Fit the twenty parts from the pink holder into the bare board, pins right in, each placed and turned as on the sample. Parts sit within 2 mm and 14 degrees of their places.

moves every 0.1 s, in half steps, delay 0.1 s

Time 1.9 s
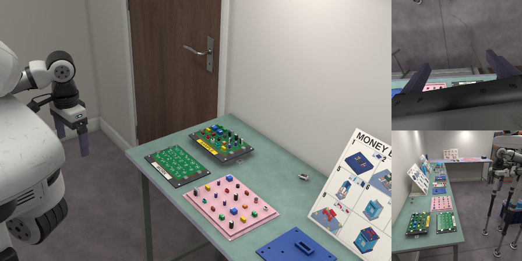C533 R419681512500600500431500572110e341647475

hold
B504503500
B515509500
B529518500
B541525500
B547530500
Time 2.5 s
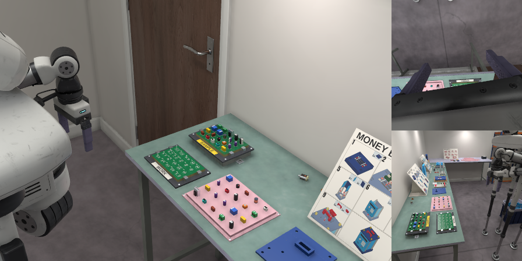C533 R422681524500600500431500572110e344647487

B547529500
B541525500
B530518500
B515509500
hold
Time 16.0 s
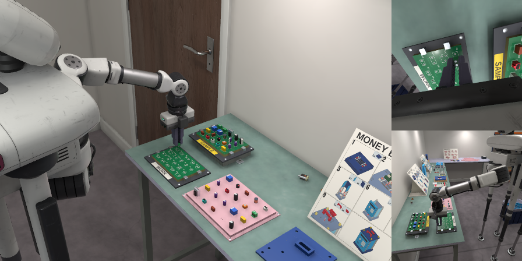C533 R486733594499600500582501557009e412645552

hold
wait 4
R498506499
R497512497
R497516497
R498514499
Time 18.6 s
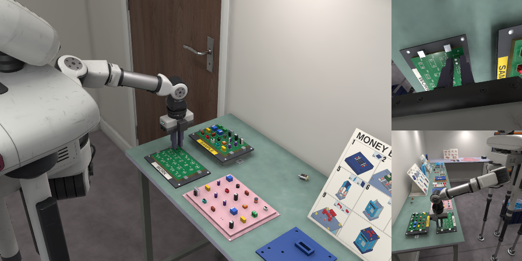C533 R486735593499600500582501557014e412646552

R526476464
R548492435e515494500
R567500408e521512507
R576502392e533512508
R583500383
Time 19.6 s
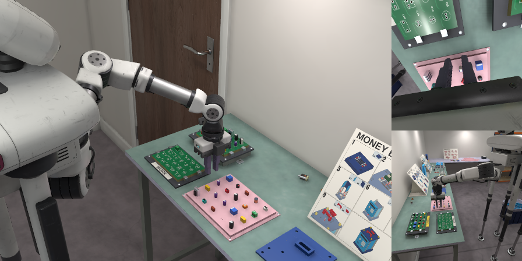C533 R520732546499600500582500557020e436642552

R583500383
R582500385
R578500390
R574500397
R560508416
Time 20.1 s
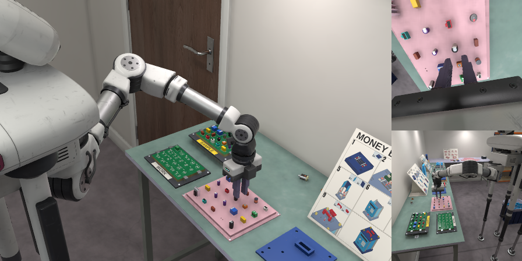C533 R541732518499600500582500557020e460643545

R544516438
R525516466
R514510483
R504504495
hold
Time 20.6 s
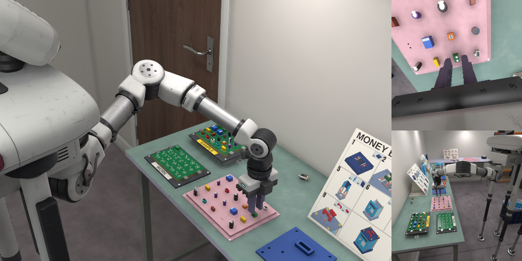C533 R547735509499600500582500557020e469645542

hold
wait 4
R500512500e499510504
R500522500e503520505
R499524502e503516503
R500516500
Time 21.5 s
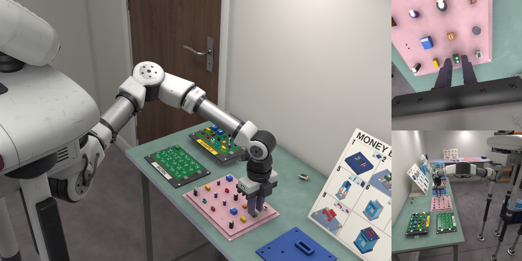C533 R547737509500600500582500557020e470648542

hold
hold
hold
R499500502500500500480
hold
hold
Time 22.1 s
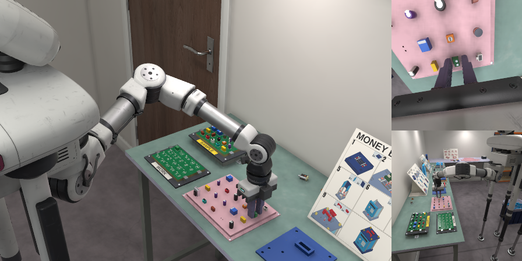C533 R547739509500600500582500557020e470648542

hold
hold
hold
hold
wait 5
R500490500
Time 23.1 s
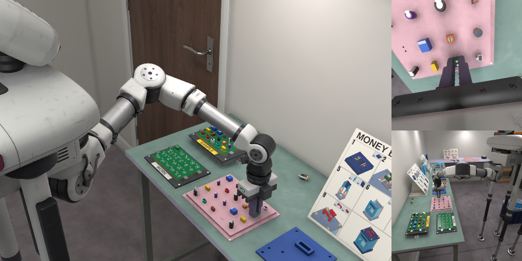C533 R547739509500600500582500557009e470648542

R497478501500504500500
R490464512500516500500
R478458529500534500500
R459464556500562500500
R443478581500590500500
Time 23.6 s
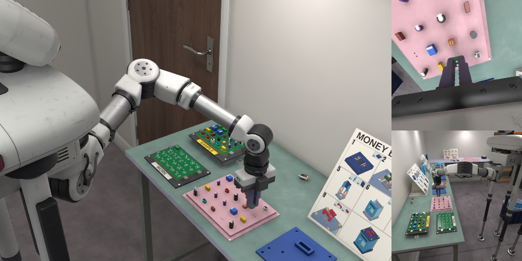C533 R543731515500600500593500536009e462644545

R433492594500608500500
R429498599500614500500
R429500599500616500500
R428500601500616500500
R428500601500616500500
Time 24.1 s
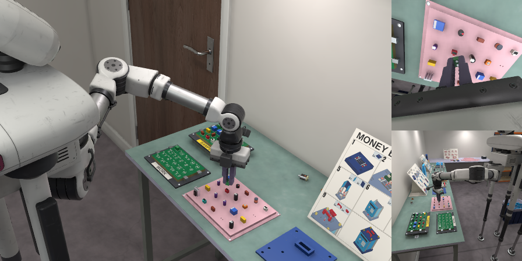C533 R525729539500600500581500442009e438649553

R428502601500616500500
R431500600502616501500
R432500598502614501500
R432500596500612500500
R432500596500610500500
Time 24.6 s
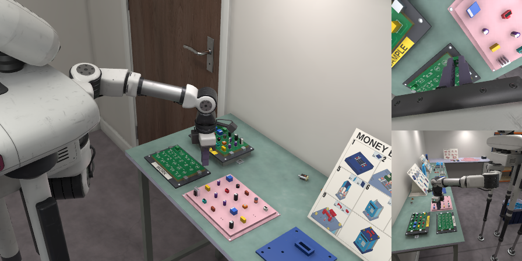C533 R507729565500600500495500400009e419654555

R433502592500608500500
R436506589502604501500
R447514576502588501500
R461518559502568501500
R477516535500544500500
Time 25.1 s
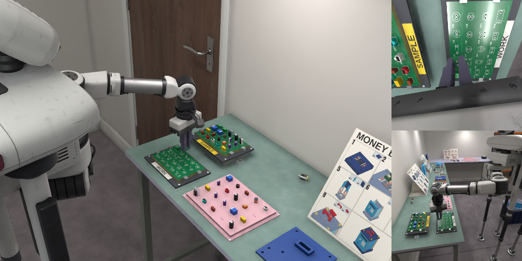C533 R492732585499600500424500435009e409660555

R486512519500524500500
hold
R499502502
hold
hold
hold
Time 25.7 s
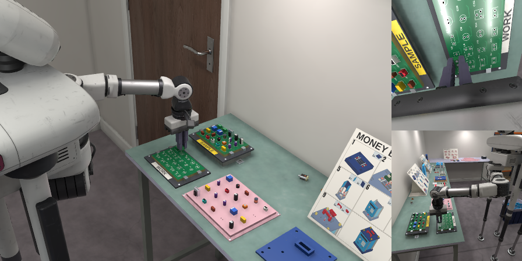C533 R490733587499600500418499443009e408661555

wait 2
R500512500
R498522499
R498522499
R500512500
R500510500
R500510500
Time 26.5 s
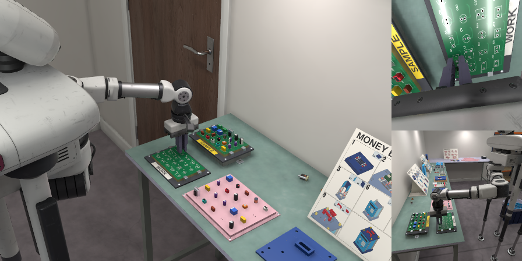C533 R490737587499600500418499443009e408663555

hold
R500502500
hold
hold
R500502500500500500510
R500502500500500500505
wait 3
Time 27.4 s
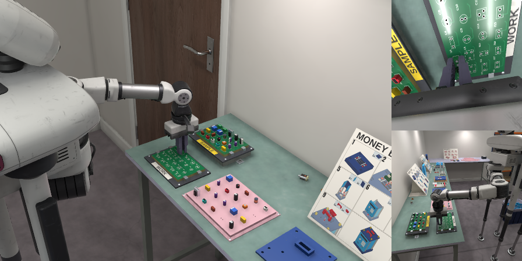C533 R490738587499600500418500443014e408664555

hold
R500494500
R500486500
R501474498500498500500
R504466495500496500500
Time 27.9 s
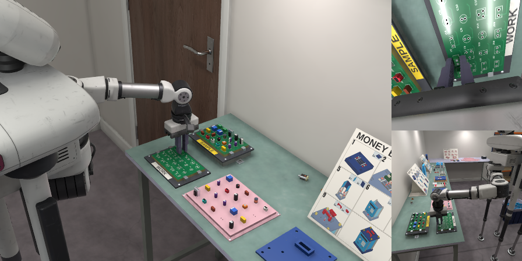C533 R490736587499600500418500443014e408662555

R521470481500480500515
R543484463500454500500
R567496441500428500500
R582500425500408500500
R591500415498398499500
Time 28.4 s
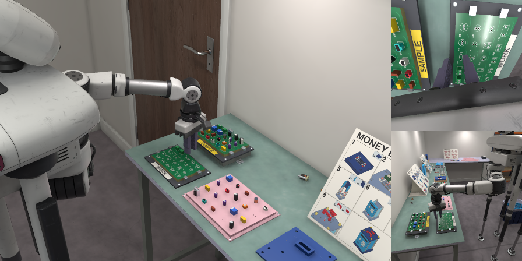C533 R503732576499600501452500412029e416658556

R596500415498394499500
R593500418500396500500
R588500421500400500500
R576504432500412500500
R560510448501432498500
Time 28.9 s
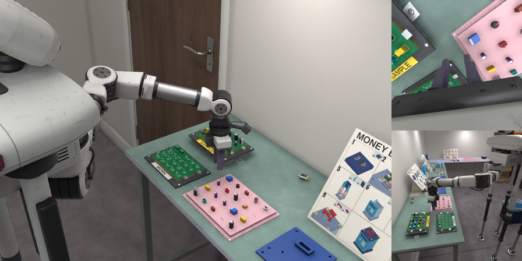C533 R525732556499600500536501407029e437655555

R540512464501454498500
R521510481500474500500
R509506492500488500500
hold
hold
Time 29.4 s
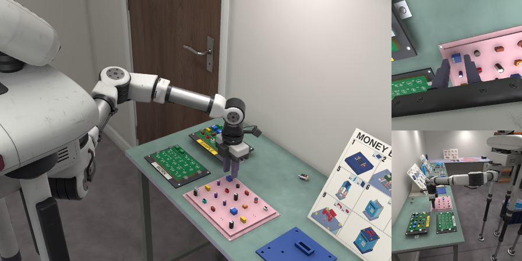C533 R531734551499600501557501418029e443656554

R500500500
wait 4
R497514501
R496526501
R496526501
R498518499
hold
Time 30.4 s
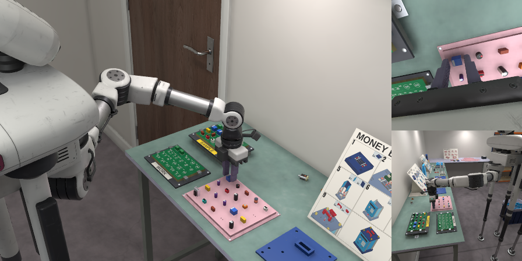C533 R531738551500600501557501418029e443658554

hold
hold
R500500500500500500471
hold
hold
hold
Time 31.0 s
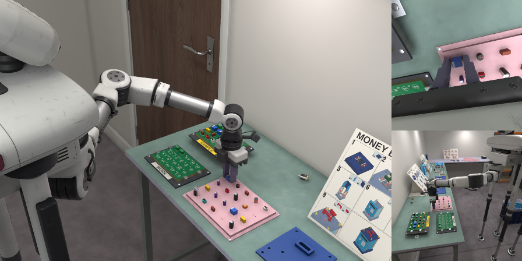C533 R530739551500600501557501418018e443658554

hold
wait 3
R500490500
R497478501
R486464510
R469458524
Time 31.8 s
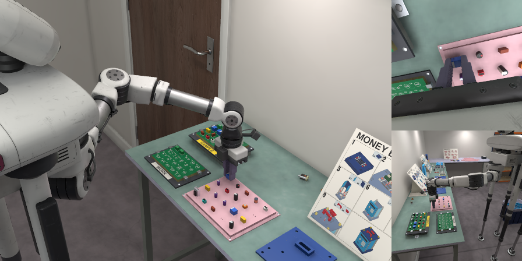C533 R530735552500600501557501418018e442656554

R442464545
R417478564
R401492576
R397496581
R397500581
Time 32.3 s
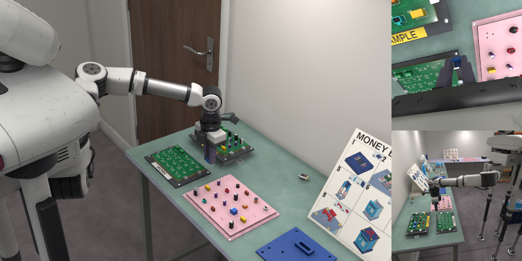C533 R509730568500600500557500418018e422652555

R397502581499500502500
R401508576
R408516572
R425520558
R444522543
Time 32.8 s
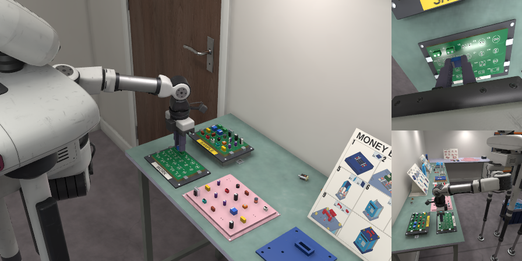C533 R485732586499600500557500418018e404654553

R469516526
R486510512
R494504505
R497502501
hold
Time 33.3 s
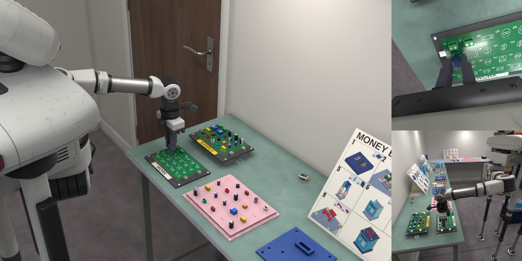C533 R481735589499600500557500418018e401656552

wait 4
R502506501
R502512501
R502514501
R500510500
R500508500
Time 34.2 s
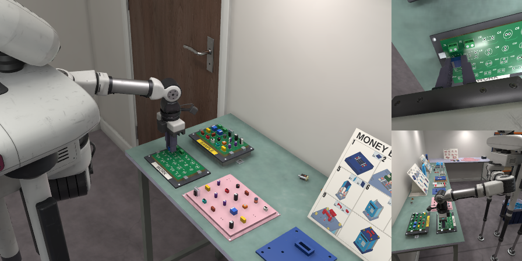C533 R481737590499600500557501418018e402657553

R500510500
hold
hold
R500502500500500500510
R500502500500500500505
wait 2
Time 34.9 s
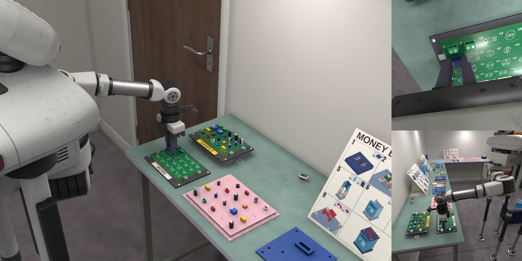C533 R481738590499600500557501418018e402657553

hold
hold
R500498500
R500490500
R500480500
R501470498
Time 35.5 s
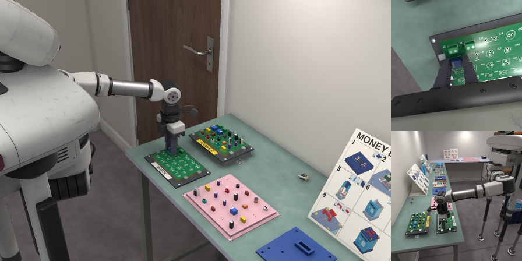C533 R481737590499600500557501418023e402656553

R504466493500500500506
R516476476e503490499
R530490453e508498502
R547500425e520494504
R562502404e534490506
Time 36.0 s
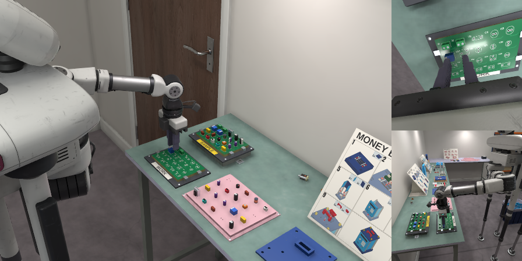C533 R485732583499600500557501418028e403654553

R570502392
R573500389
R571500388
R571500388
R571500388
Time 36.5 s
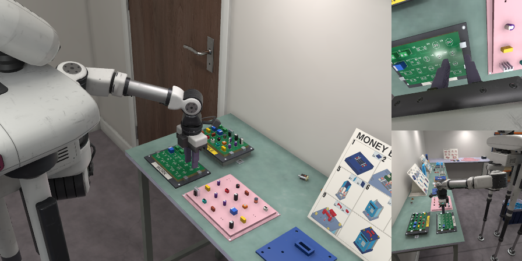C533 R503732556499600501557501418029e418651554

R573500389
R570500390
R570500390
R566500395
R562500402
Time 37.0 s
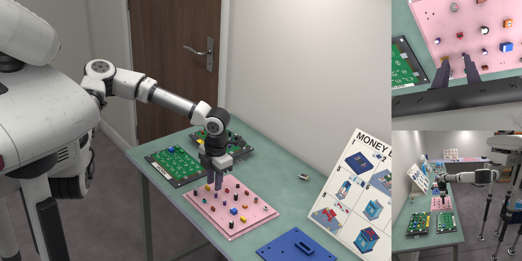C533 R521732527499600501557501418029e441650553

R552506422
R538512440
R523514467
R511510485
R504504495
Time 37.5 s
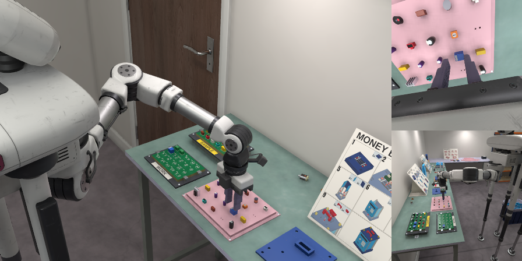C533 R531734512499600501557501418029e454651550

hold
R500500500
hold
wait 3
R500512500
R500524500
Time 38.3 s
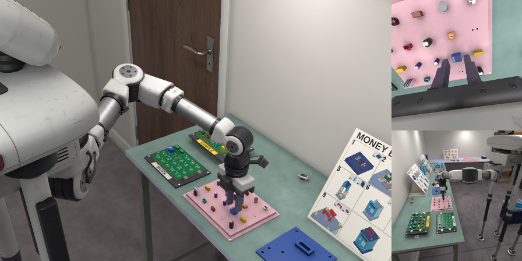C533 R532735511500600500557501418029e454652550

R502526501
R502516501
R500508500
hold
hold
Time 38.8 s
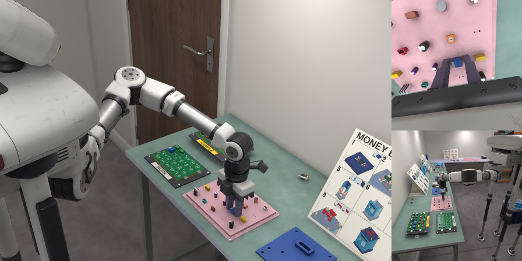C533 R532739511500600500557501418029e455654551

R500500500500500500471
hold
hold
hold
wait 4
R500490500
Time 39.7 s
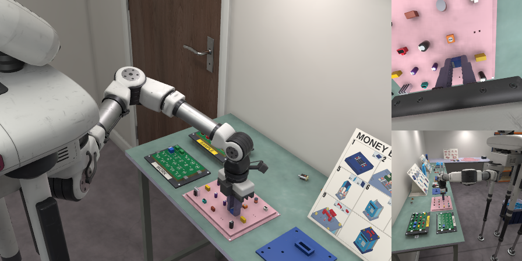C533 R532739511499600500557501418018e455654551

R497478501500502500500
R492464512500516500500
R483458526500534500500
R467464551500564500500
R454478572500590500500
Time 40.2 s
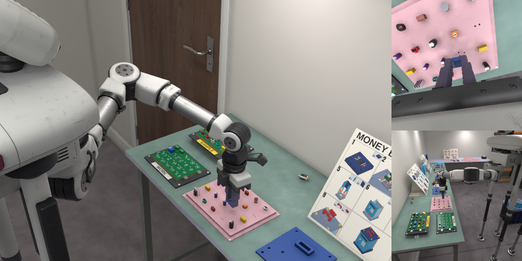C533 R528731517500600501535501407018e448650552

R443490587499606502500
R442498591499614502500
R442500591500616500500
R442500591500618500500
R442500593500618500500
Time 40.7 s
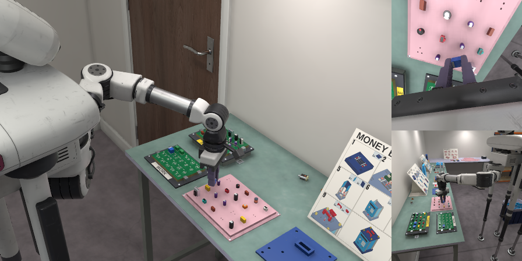C533 R514730539500600500442500418018e427654556

R442500593500618500500
R442500591500616500500
R442500591500616500500
R442500593502616501500
R442500591502616501500
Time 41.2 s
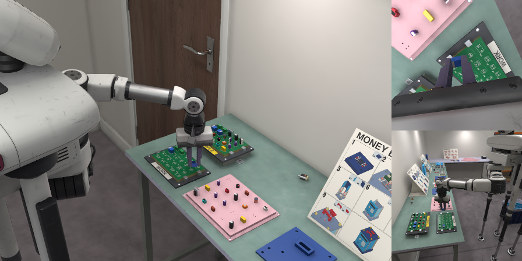C533 R499730563500600500400500507018e410659555

R446500586502612501500
R450500581500604500500
R459500565500584500500
R470502549500562500500
R483504528502538501500
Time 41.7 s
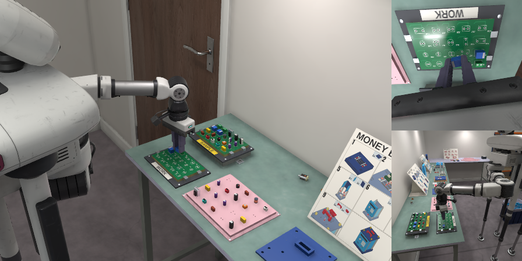C533 R487730581500600499436500577018e402662553

R491506514502520501500
R496506505
hold
R500500500
hold
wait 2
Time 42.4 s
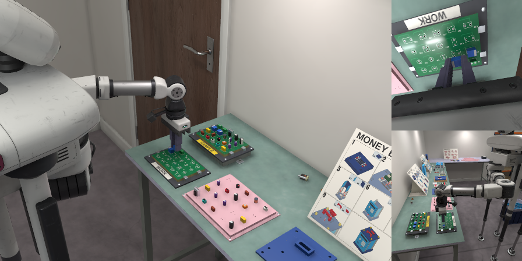C533 R486731583499600500443499582018e401663553

hold
R500518500500502500500
R500532500
R500532500
R500520500
R500512500
R500510500
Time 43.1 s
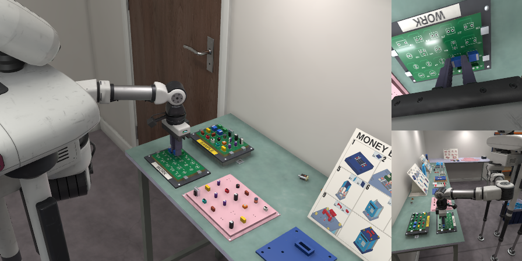C533 R486736583499600500444499583018e401666554

R500510500
R500510500
hold
hold
R500500500
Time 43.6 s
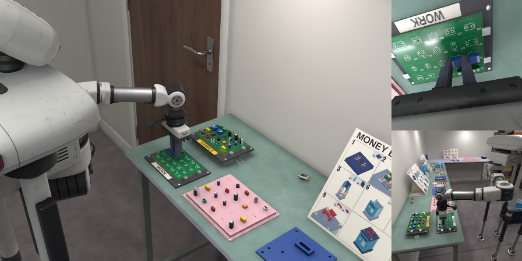C533 R486738583499600500444499583018e401667554

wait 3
R500500500500500500510
R500500500500500500505
hold
hold
R500498500
R501490498
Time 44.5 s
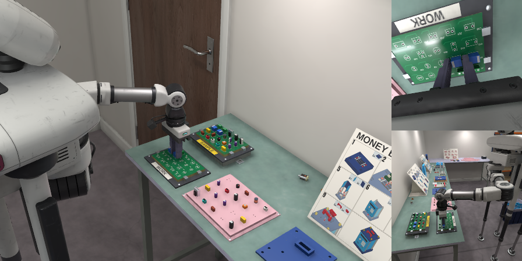C533 R486738583499600500444499583023e401666554

R501480498
R501470498
R509468490
R527480473
R553494452
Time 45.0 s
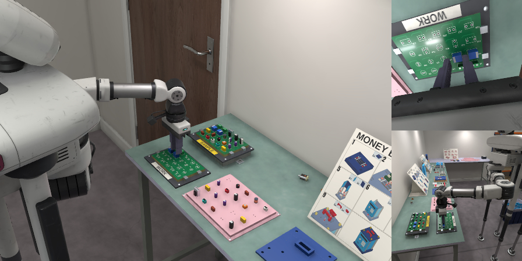C533 R487732581499600500444499583023e403663554

R579500428
R597500411
R604500403
R606500401
R606500401
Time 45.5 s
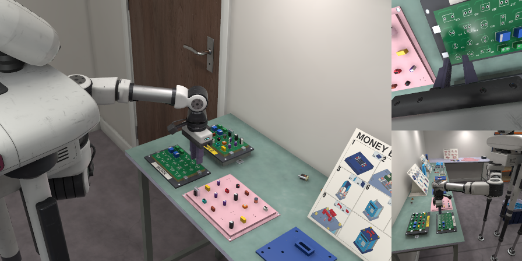C533 R509732561499600501444499583023e422662557

R606500401
R606500403
R603500405
R600500410
R588504419
